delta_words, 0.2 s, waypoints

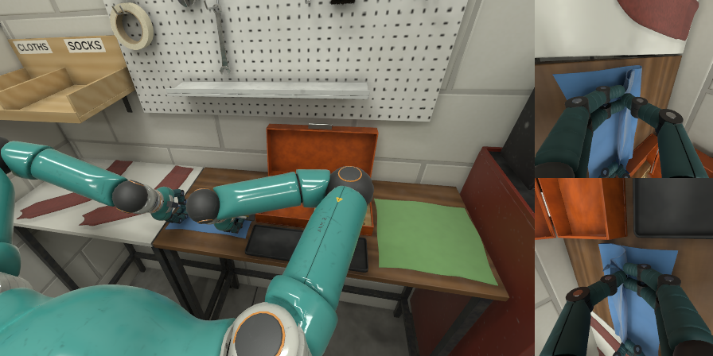R -127 566 564, 14 77 62, -18 63 -75, 0, tips 0 -6 143, 12 7 146, -12 7 145. L -298 563 610, 16 76 63, 18 -65 74, 0, tips 0 5 142, 12 -7 144, -12 -6 145. Base. Camera 596, -4 61 79, 100 7 0

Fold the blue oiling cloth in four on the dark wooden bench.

R down 1 tipaway 0t500510495i500490496m500491495 L right 0 tipaway 0t500492496i500507497m500507497 B500500500
